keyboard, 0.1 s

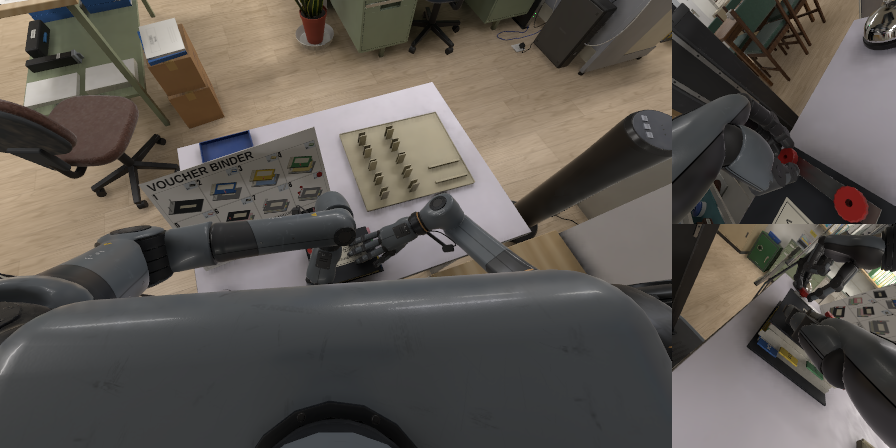R 138 774 227, -24 97 -4, -92 -24 -31, 28, tips 58 103 74, 33 142 96, 6 153 101, -22 144 97. L -45 712 141, 0 100 -1, 22 1 97, 16, tips 17 -31 123, 25 -64 125, 6 -63 124, -14 -43 56. Base. Head -4 68. Camera 1500, 0 93 38, 100 0 0

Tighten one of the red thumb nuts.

R> x15 L> e11 x15
